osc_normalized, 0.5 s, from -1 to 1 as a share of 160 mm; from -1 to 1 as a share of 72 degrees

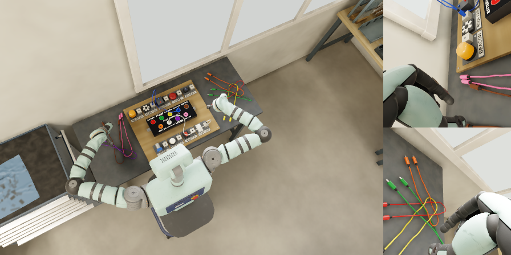R 358 -500 1061, -17 -19 -97, 77 -64 0, 11, tips 13 23 104, 13 56 105, 5 37 63. L 548 207 974, 16 13 -98, -64 77 0, 10, tips 13 -23 104, 13 -55 105, 6 -36 62. Base. Camera -148 141 2694, 26 -22 -94, -47 -88 7

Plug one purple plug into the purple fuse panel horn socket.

[0.000, 0.002, 0.001, 0.000, 0.000, 0.000, 0.74, 0.000, 0.000, 0.000, 0.000, 0.000, 0.000, 0.000, 0.000, 0.000, 0.239, 0.513, -0.334, 0.209, -0.261, -0.022, 0.74, 0.000, 0.000, 0.000, 0.000, 0.000, 0.000, 0.000, 0.000, 0.000, 0.000, 0.000, 0.000]
